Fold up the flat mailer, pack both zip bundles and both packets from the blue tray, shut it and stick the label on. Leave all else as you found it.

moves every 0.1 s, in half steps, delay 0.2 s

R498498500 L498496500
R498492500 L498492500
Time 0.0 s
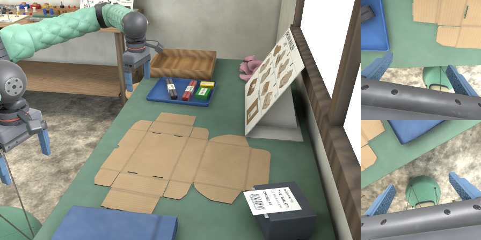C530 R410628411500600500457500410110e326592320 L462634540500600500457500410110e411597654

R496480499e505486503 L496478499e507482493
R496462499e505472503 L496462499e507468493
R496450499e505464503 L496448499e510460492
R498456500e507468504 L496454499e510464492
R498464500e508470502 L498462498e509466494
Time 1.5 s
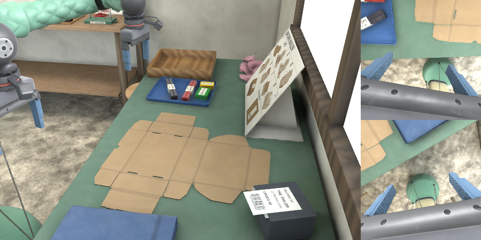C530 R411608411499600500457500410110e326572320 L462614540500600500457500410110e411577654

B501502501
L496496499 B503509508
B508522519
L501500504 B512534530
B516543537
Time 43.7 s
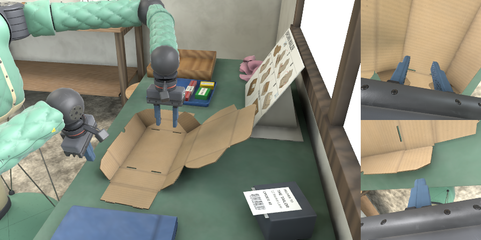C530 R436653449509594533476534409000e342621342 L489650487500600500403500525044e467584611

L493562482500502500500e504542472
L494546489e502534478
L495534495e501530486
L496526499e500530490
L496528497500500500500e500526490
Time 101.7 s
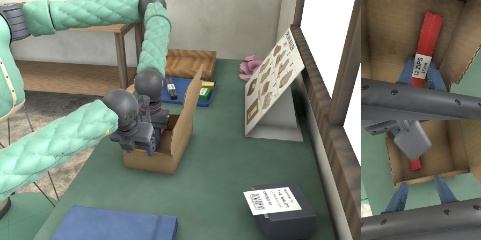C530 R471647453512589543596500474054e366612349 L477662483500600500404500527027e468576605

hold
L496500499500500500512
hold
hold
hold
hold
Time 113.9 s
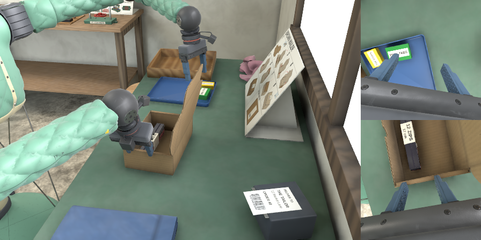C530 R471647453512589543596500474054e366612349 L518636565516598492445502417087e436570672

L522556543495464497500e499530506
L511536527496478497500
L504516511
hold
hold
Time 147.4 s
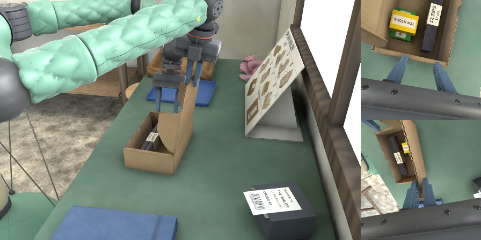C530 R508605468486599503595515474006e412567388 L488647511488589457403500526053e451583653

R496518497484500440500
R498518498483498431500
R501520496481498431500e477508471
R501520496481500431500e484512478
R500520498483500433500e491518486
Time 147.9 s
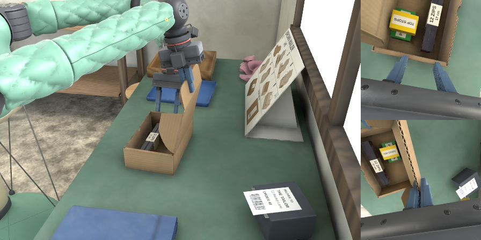C530 R507607468534594490590465475002e402565376 L488647511488590457403500526053e451583652

R501520496482498435500
R503520496482498435500
R503518496482498435500
R501516496482498435500
R503516496482500435500e522562513
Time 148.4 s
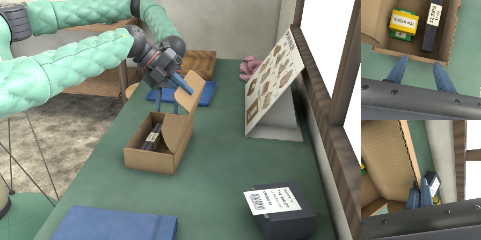C530 R508609468581554477552416486002e398570370 L488647511488589457403500526053e451584652

R503514496484500438500e526558522
R505512497484500440500e528558524
R505510497484500446500e529560526
R503508496487500454500e531546531
R501504496489502463512
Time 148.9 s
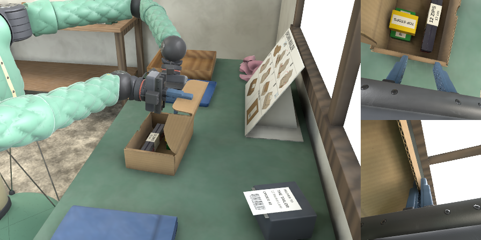C530 R509613467597498474498400501002e400583371 L488647511488589457403500526053e451583652

R501502496494502478500
hold
hold
hold
hold
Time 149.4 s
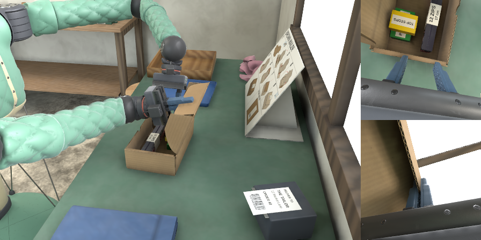C530 R509614467594476475477403506006e402587373 L488647511489589457403500526053e451584652

R498500500500500502500
R496498501503500515500
R492494500510500533503
R483488503514502552500e498466498 Le508518489
R473482505518502565512e495450495
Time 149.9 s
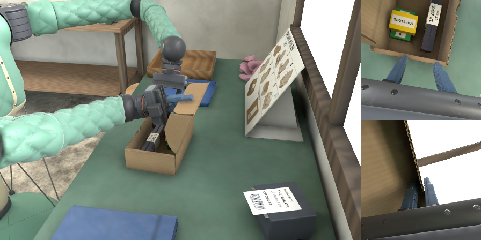C530 R509613467595482474483402505018e401585372 L488647511489589457403500526053e451584652

R455472509519500567500e494440499
R440464514520500571507e492438498
R429444518519500569500e495432505
R426432522517500569515e502436513
R440436523519500569500e513442527
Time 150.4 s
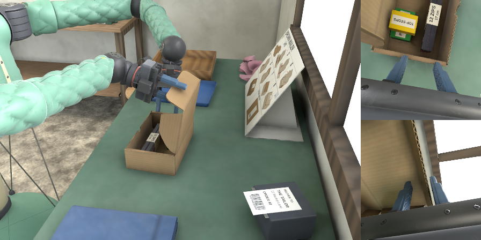C530 R499607470588540475538408489037e396568369 L488647511489589457403500526053e451584653

R463448523518500571513e527462536
R493466517518502571500e543480549
R516482509520502571510
R549504500520500571500
R573522490519500569508
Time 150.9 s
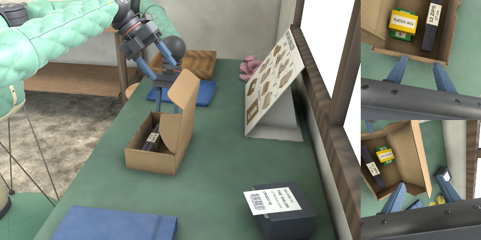C530 R490594476549586486583449477074e399557375 L488647511489589457403501526053e451584652

R589532485519500567500
R586530487518500563505
R568524487513500549500e578530609
R549516489509500536500e562512598
R524506493505500517500e538502567
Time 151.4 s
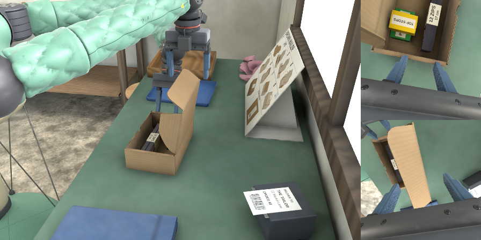C530 R510599473491600502596509474088e416565394 L488647511489589456403500526053e451584653

hold
hold
hold
hold
hold
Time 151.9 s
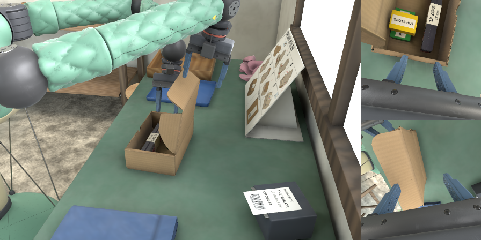C530 R515600472480598506594521474088e418563398 L488647511489589457403501526053e451584653

hold
R498500502
hold
hold
R496500497
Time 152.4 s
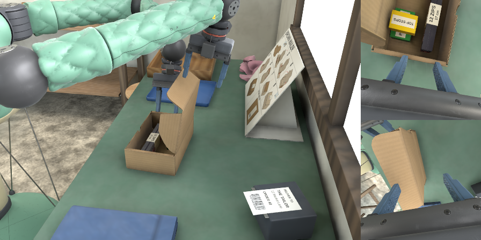C530 R515601473480598505594521474088e419563399 L488647511489589457403501526053e451584653

hold
R490510498
R477526502
R458540504502500502500
R443542509501500504500
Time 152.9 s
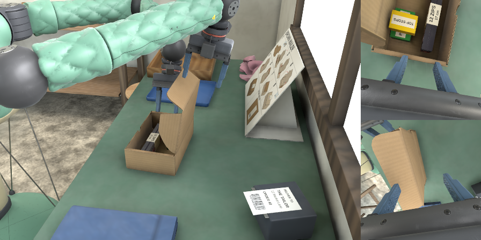C530 R514602473480598505594521474088e418565397 L488647511489589457403501526053e451584652

R436542514502500509500e504534499
R433546517502498509500
R436550516502500509500
R438554514503500507500
R442556513
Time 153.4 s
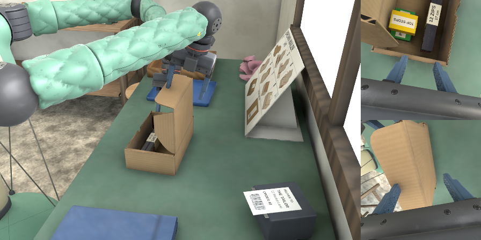C530 R500613476475597506593526475088e414572389 L488647511489589457403501526053e451584653

R447558512502500502500e502540498
R453558509e505538503
R460560508498500498500e504536503
R468556506498500491500 Le508516489
R479550504494500480500
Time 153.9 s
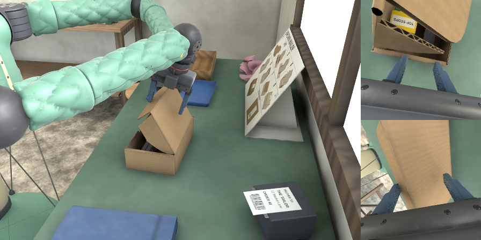C530 R487627480472596508592529475088e411579384 L488647511489589457403501526053e451584653

R487540502492500470500
R490542500491498465500
R490540500492498468500
R484540501493500472500
R484532501495500483500
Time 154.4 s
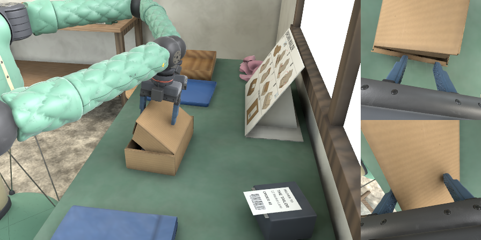C530 R482638481493600502596507474089e406580378 L488647511489589457403501526053e451584652

R488518500497500493500
hold
hold
hold
R492502498504500511500
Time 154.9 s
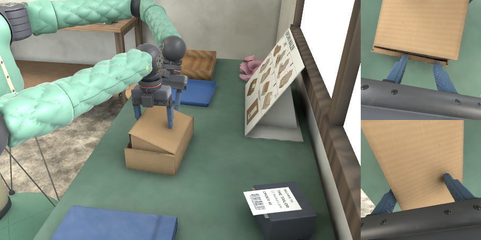C530 R480642481506600498596494474090e405581376 L488647511489589457404501526053e451584653

R490502500505500517506
R488504500506500522500
R487506502505500524508 L494514499
R490508500504500519500 L497496505502500500500
R492512500503500515500 L502476513504500501487
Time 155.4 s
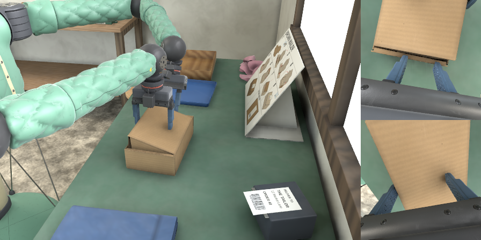C530 R479642482495600502597506474098e405583377 L488647511489589457403501526053e451584652

R492516500 L515448526515498497500
R492516500 L527428538530498492472e511444476
L538426546547500487500e519424457
L540432545554500486494e524426442
L537446538547500487500
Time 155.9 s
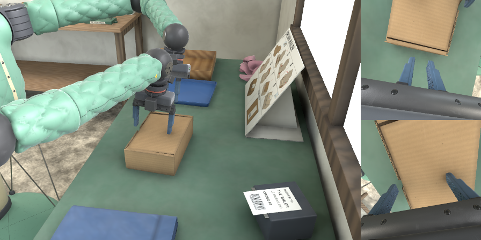C530 R478645482490599503596511474099e406585378 L493635519493596474403500525025e451572650

L527460530536500491500
R498506500 L515478517521500496500
L503490505509500498500
hold
hold
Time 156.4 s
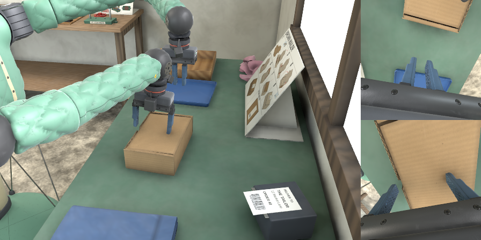C530 R478645482490599503596511475098e406585378 L500626525500600500403500525019e454561643

R498482498502500502500e516498520 L498500498e508518491
R504460489500500498492 Le508514489
R523458456500494482500
R540474422501490464483
R551490400501488453500
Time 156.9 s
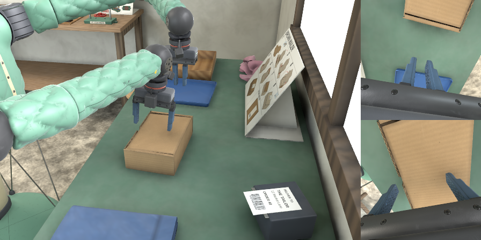C530 R480640479494600502597506476097e404581376 L500627525500600500403500525019e454561642

R556494395500486449491
R558498395500486447500e445522450
R559498398500486447492e442524452
R559496398500486447500
R557494397498486447492
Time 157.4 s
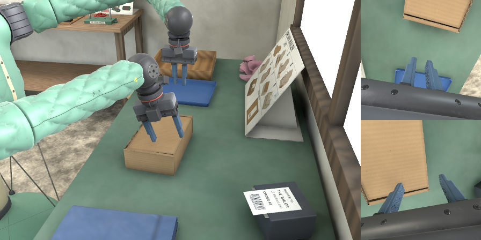C530 R494638453537593505592464487064e385583358 L500627525500600500403500525019e454561643

R555490397500488447500
R556492395500488447491
R555492397500488447500
R555490397501486445492e453548478
R553490400501486445500e466546487
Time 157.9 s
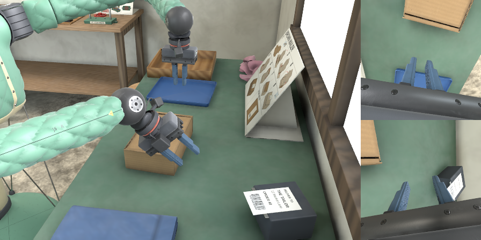C530 R509636427573567510568427497047e364593346 L500627525500600500403500525019e454561643

R553490398501486445491e471556492
R553490400500486447500
R552494404500488449497
R552518433502492462500
R554542464501494476500
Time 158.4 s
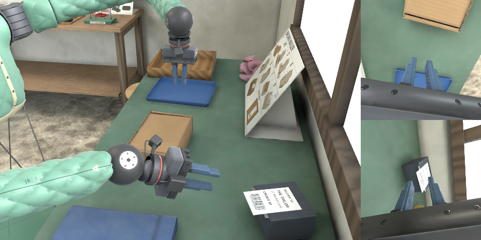C530 R523633402594529521528404504027e352606342 L500627525500600500403500525019e454561643

R551550490501498486500
R538544502501500494500
R517526505
R504506501
hold
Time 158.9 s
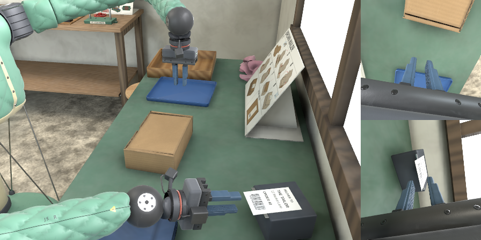C530 R534643397596518523517402504027e358621347 L500627525500600500403500525019e453561643

hold
hold
hold
R515502505500500500493
R535506511500500500489
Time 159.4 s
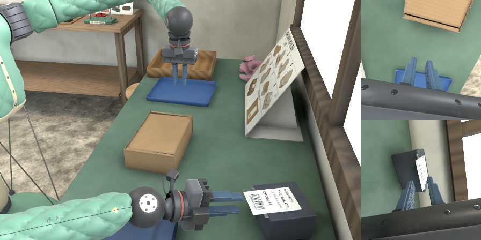C530 R534643397596518523517402504027e358621347 L500627525500600500403500525019e454561643

R544508515
R538508512
R523504507500498498500
hold
hold
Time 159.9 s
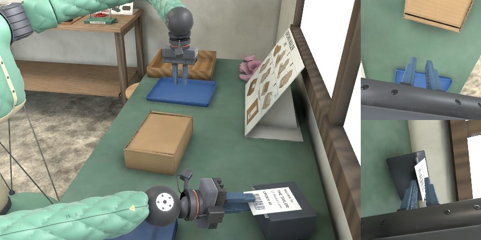C530 R543645400596517524517402504016e367621352 L500627525500600500403500525019e454561643

R494498499502500500484
hold
hold
R498506500
hold
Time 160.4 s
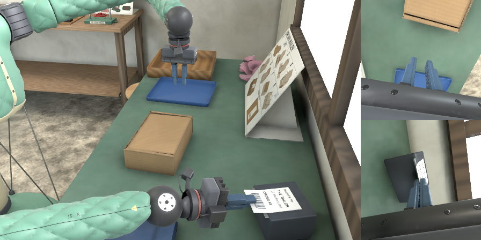C530 R543644400596517524516401504000e367621352 L500626525500600500403500525019e453561643

hold
R494488499
R490468498
R482444496
R472436498
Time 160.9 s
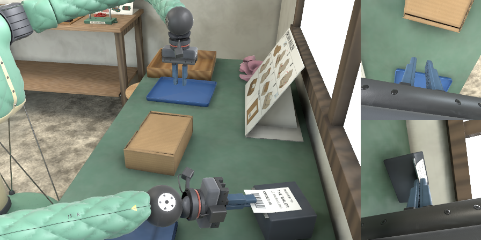C530 R543642400596517524516401504000e366619351 L500627525500600500403500525019e454561643

R458436516500504500500
R445456540500506500500
R436480565500510500500
R432494576500512500500
R430502584500512500500
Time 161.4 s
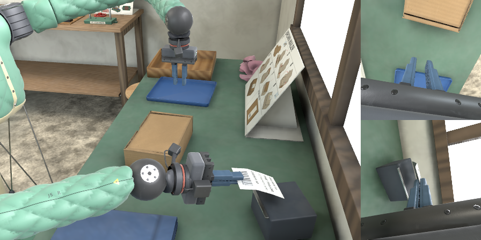C530 R531629407596517520517402503000e359617347 L500627525500600500403500525019e453561643

R430500584500512500500
R428502585500512500500
R431502582500512498500
R428502584500512498500
R428502584500512498500
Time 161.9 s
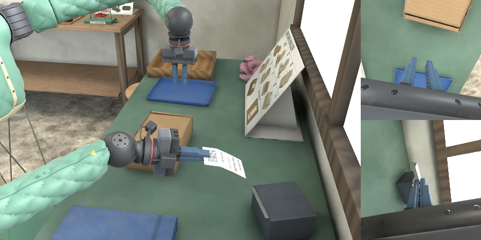C530 R514629428598518509518402502000e356632350 L500627525500600500403500525019e454561643

R431500582500510500500
R431504582500510500500e535542538 L497498495
R430502584500512500500e540544543 L495498475
R429502582500512500500e543548549 L492496447
R428502584502512500500e546550554 L488496418
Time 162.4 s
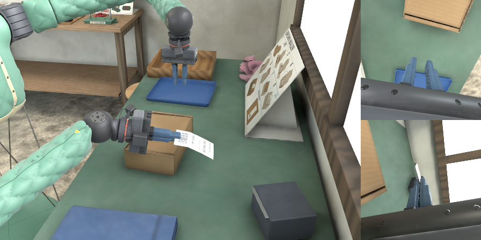C530 R496630450598518499518402500000e359642356 L500627524500600500403500525019e454561641

R429504582502512500500e549552559 L484496399
R431502580500512500500e552552566 L483494393
R433502578500512500500e554550568 L484492395
R447500563500510498500 L488494416
R460500547500506498500 L490496439
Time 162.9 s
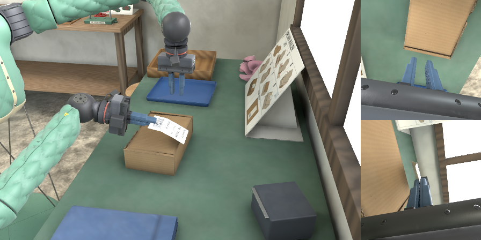C530 R479631471598518489518402498000e369654369 L497626500500600500403500525019e462559621

R478500526 L495498466
hold
L496498497
hold
hold
